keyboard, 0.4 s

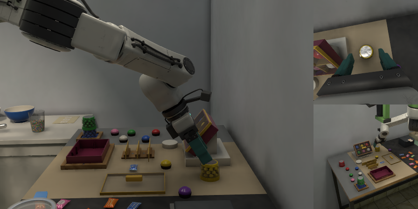R 113 330 857, 51 86 0, 1 0 -100, 74. Base. Camera 403, -1 22 97, 100 3 0

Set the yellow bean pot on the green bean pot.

> d15 f28 s1
